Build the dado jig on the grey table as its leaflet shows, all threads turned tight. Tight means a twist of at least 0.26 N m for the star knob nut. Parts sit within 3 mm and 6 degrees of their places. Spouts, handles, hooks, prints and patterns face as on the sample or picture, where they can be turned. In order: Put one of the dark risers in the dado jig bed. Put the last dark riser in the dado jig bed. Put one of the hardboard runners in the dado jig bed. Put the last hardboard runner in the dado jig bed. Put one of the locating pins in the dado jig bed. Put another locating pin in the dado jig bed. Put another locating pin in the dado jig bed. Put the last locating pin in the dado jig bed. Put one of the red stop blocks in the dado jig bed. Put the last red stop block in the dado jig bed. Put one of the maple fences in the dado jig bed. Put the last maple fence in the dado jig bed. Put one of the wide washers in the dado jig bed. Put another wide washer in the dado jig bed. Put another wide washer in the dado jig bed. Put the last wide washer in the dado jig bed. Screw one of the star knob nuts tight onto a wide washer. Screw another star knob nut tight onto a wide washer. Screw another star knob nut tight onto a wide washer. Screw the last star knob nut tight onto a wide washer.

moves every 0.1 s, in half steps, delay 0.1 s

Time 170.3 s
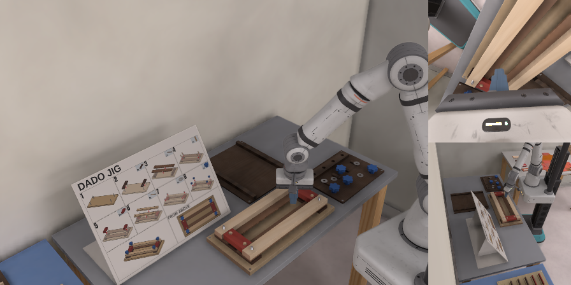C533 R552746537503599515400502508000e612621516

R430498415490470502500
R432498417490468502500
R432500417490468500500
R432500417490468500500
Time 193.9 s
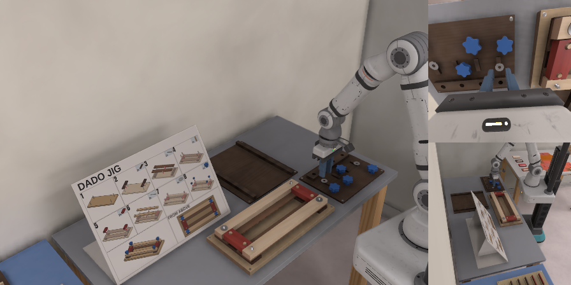C533 R588755586501600499426500433026e623623542

hold
R500500500500500500509
hold
hold
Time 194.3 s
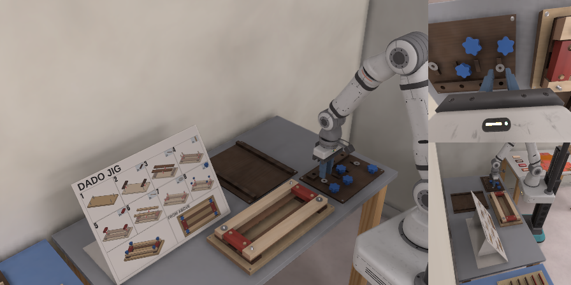C533 R589756586501600500426500433026e623623542

hold
hold
R498510500
R498526500
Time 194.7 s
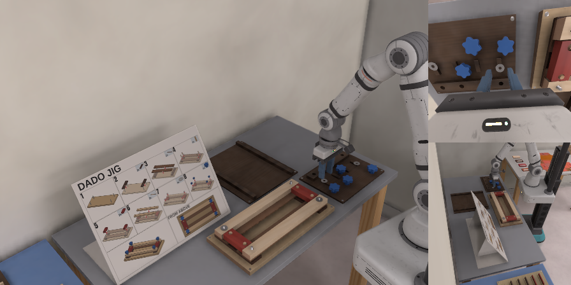C533 R589756586501600500426500433035e623623542

R498534500
R500530500
R502518500
hold
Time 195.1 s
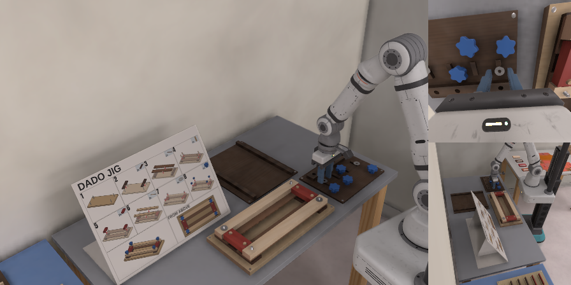C533 R588762586501600500426500433035e620626546

R500500500
hold
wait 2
R500500500500500500465
hold
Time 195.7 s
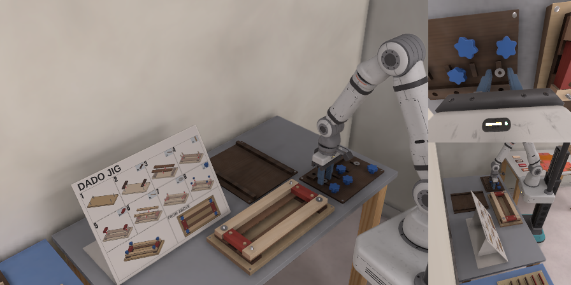C533 R588763586501600500426500433035e619626547

hold
hold
hold
hold
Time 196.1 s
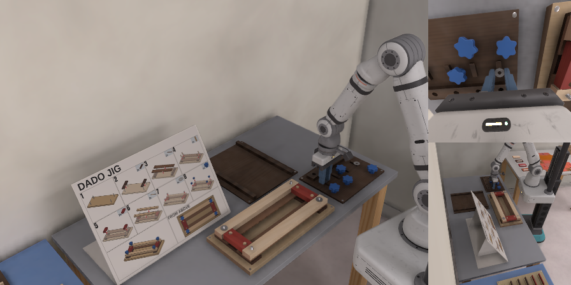C533 R588763586501600500426500433021e619626547

R500494500
R500476500
R490454496
R467440484
R439438473
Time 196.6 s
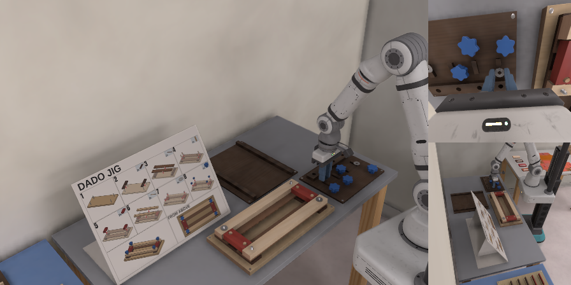C533 R588758586501600500426500433021e621624544

R420452464
R410470460
R404484457
R410494460
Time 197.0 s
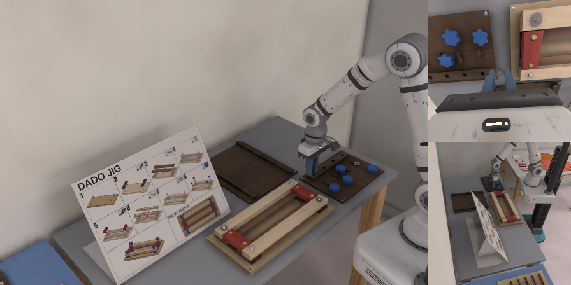C533 R572748579501600500426501433021e619622536

R429508467
R453516480
R478512491500500502500
hold
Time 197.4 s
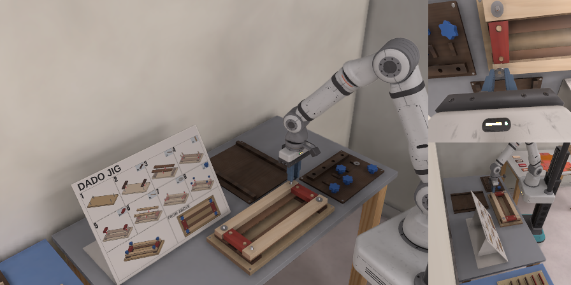C533 R557748572501600500426501433021e611625535

hold
hold
hold
R500504500
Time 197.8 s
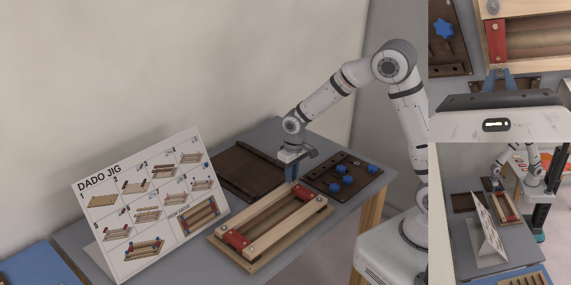C533 R556749572500600500426500433021e611625535

R500508500
R500510500
R502510500
R502512500
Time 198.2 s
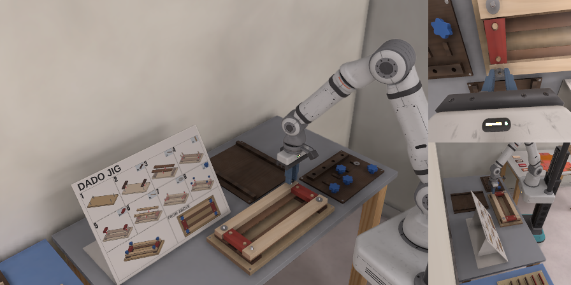C533 R556751572500600500426500433021e610626535

R500512500
R500512500
hold
hold
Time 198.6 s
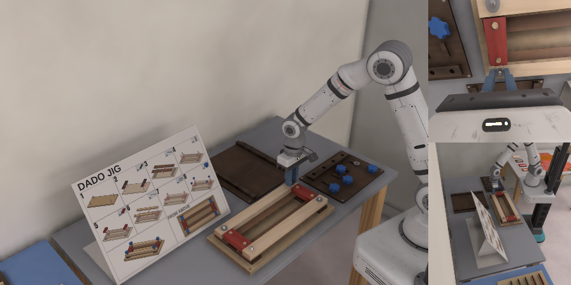C533 R556753572500600500426500433021e609627536

R500500500500500500515
hold
hold
hold
hold
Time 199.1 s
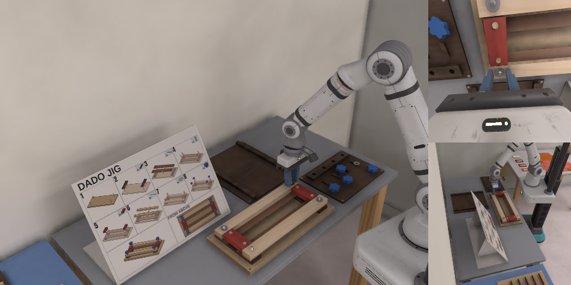C533 R556753572500600500426500433032e608627537

R500486500
R500468500
R520454511
R549450528
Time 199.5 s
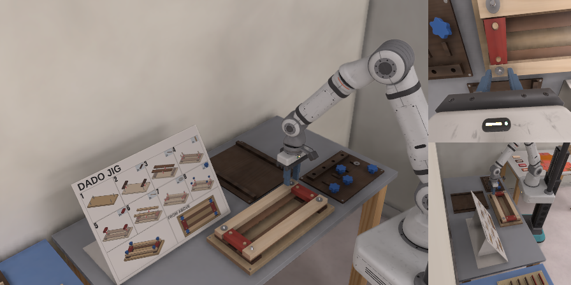C533 R556750572500600500426500433036e610626535

R576460544
R590476550
R594490554
R593496556
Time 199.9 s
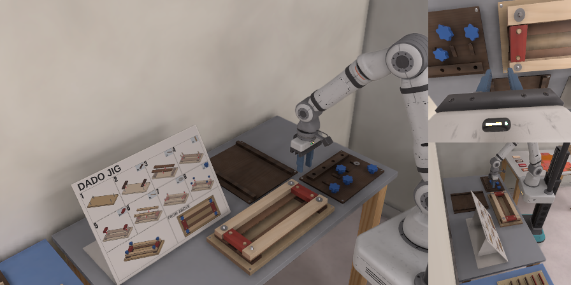C533 R570742580500600500426500433036e621621534

R595498557
R596500555
R596500555
R595502557
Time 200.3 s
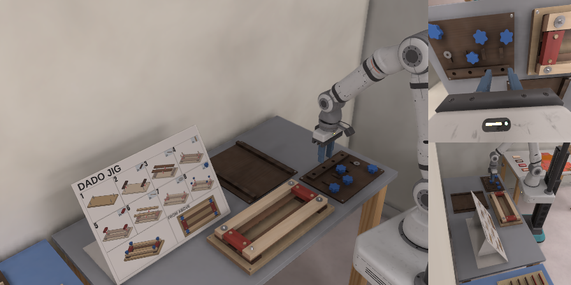C533 R588741590500600500426500433036e630620537

R595506557
R594512554
R590528552
R582546550
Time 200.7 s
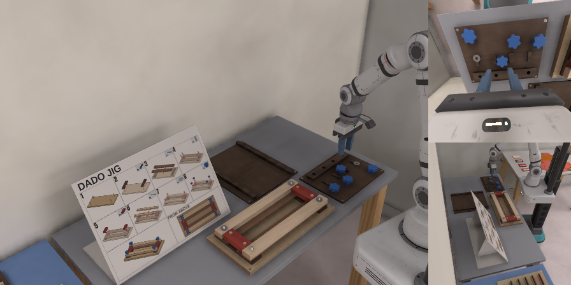C533 R607742602500600499426499433036e636620541

R562558539
R535560522
R514544507
R504520502
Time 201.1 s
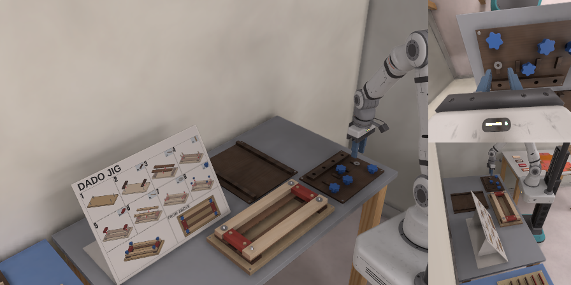C533 R623753611500600499426499433036e638624553

hold
hold
hold
hold
R500516500
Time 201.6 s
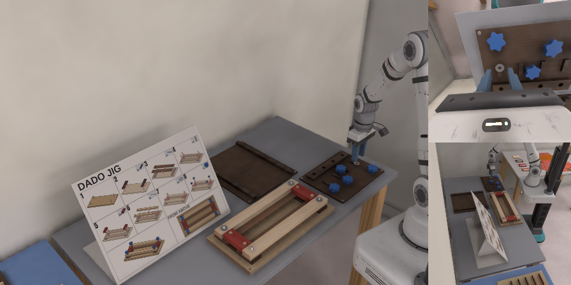C533 R623756611500600500426500433036e638625555

R500530500
R500534500
R500526498
R500514498
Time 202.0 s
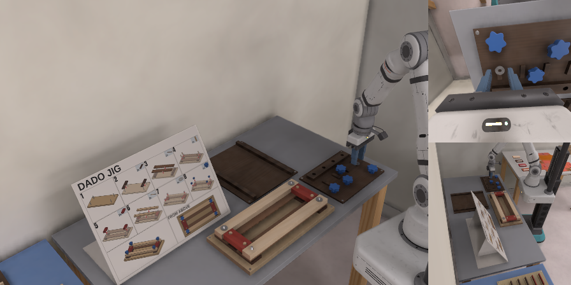C533 R623761611500600500426500433036e637628558

hold
hold
R500500500
R500500500500500500465
hold
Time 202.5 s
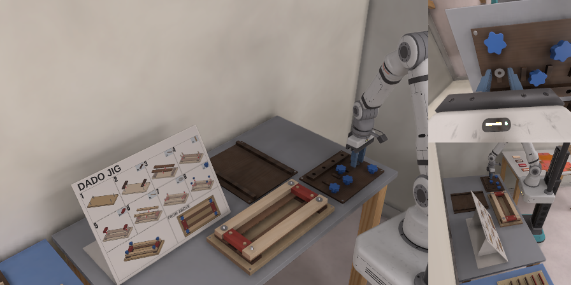C533 R623763611500600500426500433036e637628560

hold
hold
hold
hold
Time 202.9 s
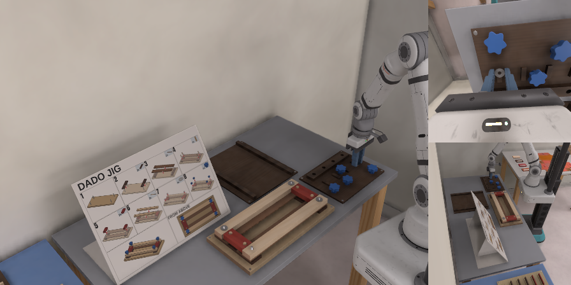C533 R623763611500600500426500433022e637628560

R500496500
R500478500
R494458494
R473448471
R450448446
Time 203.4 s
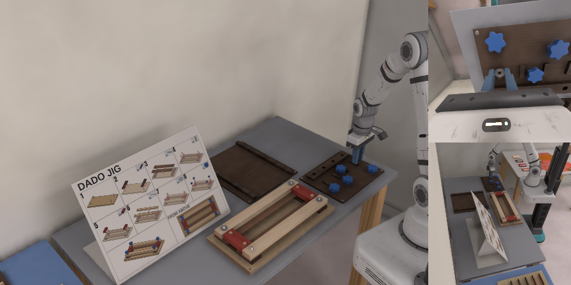C533 R623758611500600500426500433022e637626556

R433460429
R428476421
R426488418
R426494418
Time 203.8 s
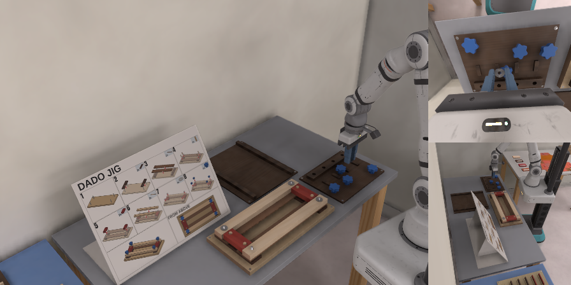C533 R610750597501600500426501433022e635621542

R424496418
R424496418
R424496418
R424496418
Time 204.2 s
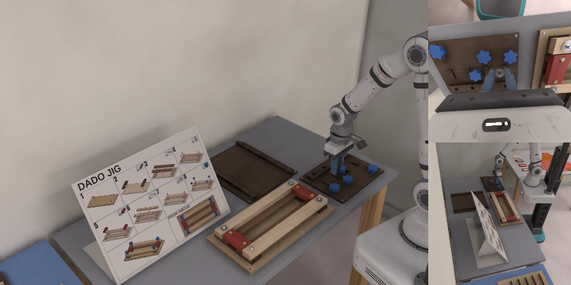C533 R597749582501600500426501433022e630619533

R424496418
R424496418
R424496418
R424496418
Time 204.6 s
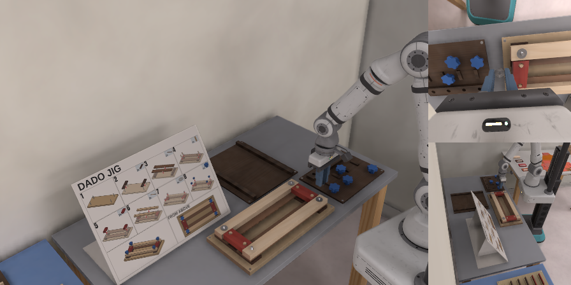C533 R579748563501600501426501433022e626618527

R424498416
R422496418
R422496418
R424498418
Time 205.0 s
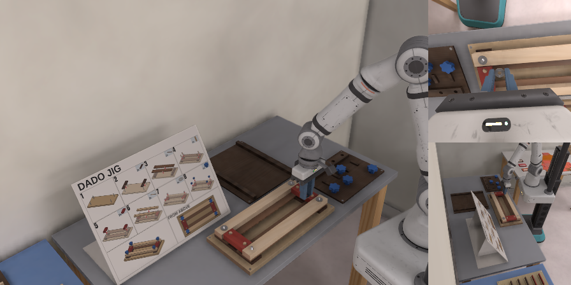C533 R565747547501600501426501433022e619619521

R424498418
R424496418
R422496418
R422498416
